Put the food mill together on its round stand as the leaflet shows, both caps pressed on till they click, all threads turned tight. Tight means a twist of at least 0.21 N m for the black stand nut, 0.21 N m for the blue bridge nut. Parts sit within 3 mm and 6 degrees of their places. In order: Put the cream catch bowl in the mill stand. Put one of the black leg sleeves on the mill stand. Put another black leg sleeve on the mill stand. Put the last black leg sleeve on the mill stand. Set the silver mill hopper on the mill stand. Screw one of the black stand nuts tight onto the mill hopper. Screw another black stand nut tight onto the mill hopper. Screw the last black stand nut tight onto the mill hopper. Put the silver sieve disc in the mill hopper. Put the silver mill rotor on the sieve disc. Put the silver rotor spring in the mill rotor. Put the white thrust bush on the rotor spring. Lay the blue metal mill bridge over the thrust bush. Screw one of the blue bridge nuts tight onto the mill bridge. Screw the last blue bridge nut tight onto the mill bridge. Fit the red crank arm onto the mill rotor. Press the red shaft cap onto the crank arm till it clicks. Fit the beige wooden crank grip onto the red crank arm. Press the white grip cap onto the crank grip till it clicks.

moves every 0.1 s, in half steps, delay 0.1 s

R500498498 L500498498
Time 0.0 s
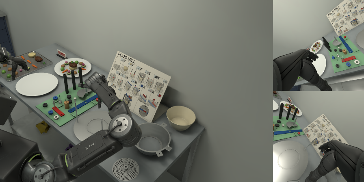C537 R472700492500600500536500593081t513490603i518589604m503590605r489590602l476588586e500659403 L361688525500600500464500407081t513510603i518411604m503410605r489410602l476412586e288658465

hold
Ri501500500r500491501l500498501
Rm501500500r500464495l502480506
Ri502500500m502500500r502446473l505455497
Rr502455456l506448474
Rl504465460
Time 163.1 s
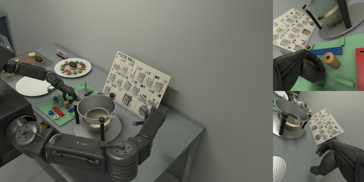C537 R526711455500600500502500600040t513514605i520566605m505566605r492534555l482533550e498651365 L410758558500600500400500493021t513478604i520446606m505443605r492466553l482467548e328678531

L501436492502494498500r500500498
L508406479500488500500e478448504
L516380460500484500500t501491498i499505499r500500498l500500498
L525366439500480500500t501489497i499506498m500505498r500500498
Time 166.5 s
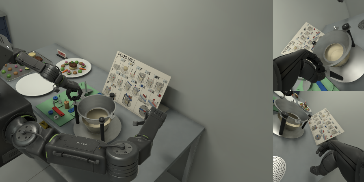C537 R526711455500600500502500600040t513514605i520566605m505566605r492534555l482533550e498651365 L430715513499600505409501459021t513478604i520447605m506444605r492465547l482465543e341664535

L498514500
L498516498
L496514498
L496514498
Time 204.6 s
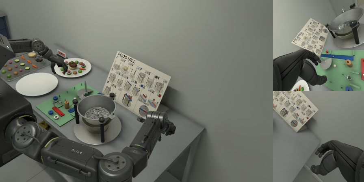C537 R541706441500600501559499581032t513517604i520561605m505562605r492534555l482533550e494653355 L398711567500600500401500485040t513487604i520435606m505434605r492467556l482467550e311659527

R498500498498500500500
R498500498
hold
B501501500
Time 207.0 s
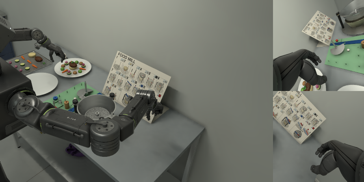C537 R530706475500600500559500581032t513517604i520561605m505562605r492534555l482533550e483653389 L387711600500600500401500485040t513487604i520435606m505434605r492467556l482467550e301659560

R498508500t500499500i500502500m500501500 L502492498500502500500t500499500i500502500m500501500
R498518500t500496500i500504500m500504500 L511484493500506500500t500495500i500506500m500505500
R498524498 L532478480500512500500
R498524498 L559480469500520500500m500505500
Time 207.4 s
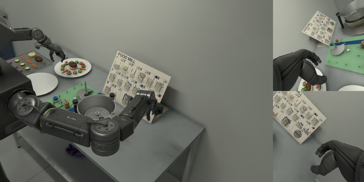C537 R530708475500600500559500581037t513515604i520564605m505564605r492534555l482533550e484653389 L388709600500600500401500487035t513485604i520438606m505437605r492467556l482467550e302659561

R498518498 L591492453500530500500t500498500i499502500m500501500
L616504443500540500500t500490499i499505499m500504499r500500498l500500498
L632522435500548500500t500499500i500501500m500501500r499500500l500500499e617508535
L637534432500552500500t500492499i500504499m500505499r500499499l500500499
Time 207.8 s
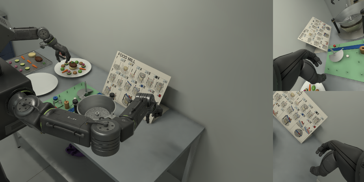C537 R530711475500600500559500581040t513513604i520565605m505566605r492534555l482533550e484653389 L403709593500600500400500504025t513479604i520443605m505441605r492467555l482467550e315660566

L633544433500550500500t500503501i500497501m500499501r500500501l500500501
L622552436500548498500i500497500
L601558446500540498500
L576562457500532498500i500499500
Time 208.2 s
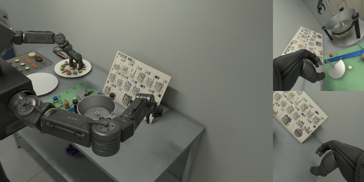C537 R530711475500600500559500581040t513513604i520565605m505566605r492534555l482533550e484654389 L424716582499600500405499531026t513479605i520441605m505441605r492467556l482467550e335664568

L547558473500522498500
L526550485500514498500
L509538493
L502526498502504500500
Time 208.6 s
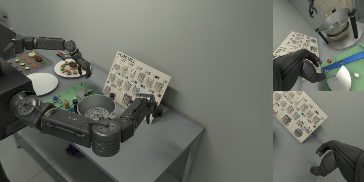C537 R530711475500600500559500581040t513513604i520565605m505566605r492534555l482533550e484654389 L432724578500600499410500543028t513480605i520440606m505440605r492467556l482467550e343669568

L498516498
hold
L498504498500500500500
hold
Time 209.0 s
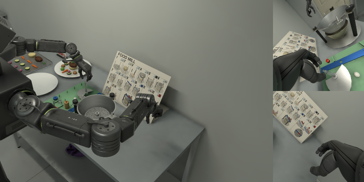C537 R530711475500600500559500581040t513513604i520565605m505566605r492534555l482533550e484654389 L433728578500600500410500544028t513480605i520440606m505440605r492467556l482467550e344671567

hold
hold
L496498500
Le502492500
R496498500 L494498503
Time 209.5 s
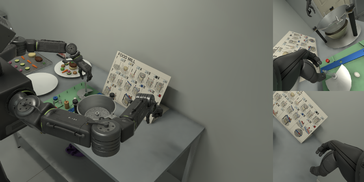C537 R530711475500600500559500581040t513513604i520565605m505566605r492534555l482533550e484654389 L433728578500600500410500544028t513480605i520440606m505440605r492467556l482467550e344671567

R494498503
hold
hold
hold
